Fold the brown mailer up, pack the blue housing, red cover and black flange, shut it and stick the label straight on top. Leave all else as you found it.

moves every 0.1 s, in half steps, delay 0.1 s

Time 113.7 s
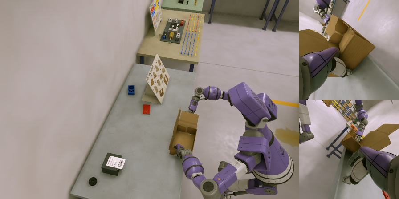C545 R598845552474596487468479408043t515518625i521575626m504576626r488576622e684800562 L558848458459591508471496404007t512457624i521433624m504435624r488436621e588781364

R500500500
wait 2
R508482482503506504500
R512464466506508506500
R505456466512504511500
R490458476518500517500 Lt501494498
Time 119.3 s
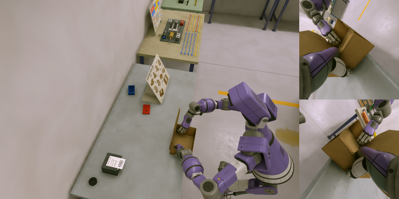C545 R576847516465593515470503405022t515541623i521579625m504577625r487575622e667809551 L558848458459591508471496404007t512456624i521433624m504435624r488435621e588781364

R501498498484500505500i499481496m500488497
R499498497484500505500t505527486r501493499
R497498496484500505500i500488497r500496499 Lt504490497m500499501
R497498496484500505500t505524487
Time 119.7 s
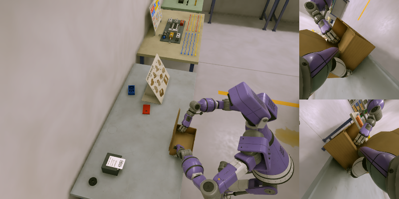C545 R576846516462592505469492405004t515549620i521568624m504569623r488570621e671811551 L558848458459591508472495404008t512458624i520435624m504436624r488436621e588781364

R497498496484500505500m500494498r500496499
R499496497485498506500t505525486
R500494496488498505500i499490497
R500494496r500497499
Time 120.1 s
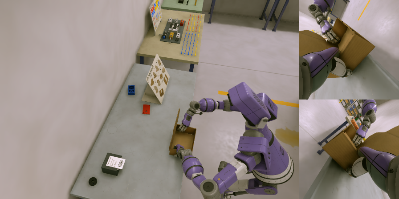C545 R576847516460591496469483406004t515548621i521566624m504568623r487570621e672812550 L558848458459591508472496404008t513457624i521434624m504435625r488436621e588781364

R498494495494498503500
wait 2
Rt505523487i500493498m500496498
R501494494496498503500t505519491i500496499m500497499
R499496493504498509500t504516493i500498499m500498499r500498499
